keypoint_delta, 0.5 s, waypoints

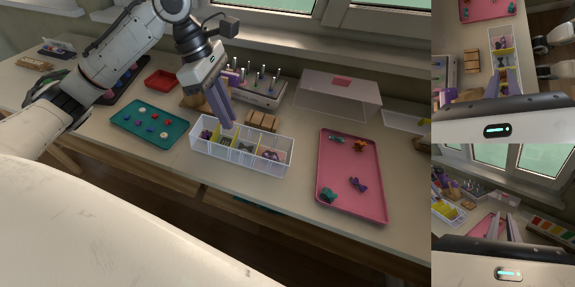R 417 196 164, -7 43 90, 100 0 8, 18. L 33 323 330, 39 91 -15, -37 0 -93, 20. Base. Head 25 52. Camera 424, 0 78 62, 100 0 0

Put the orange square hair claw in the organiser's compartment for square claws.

L500555500503499505499499494 B500500500
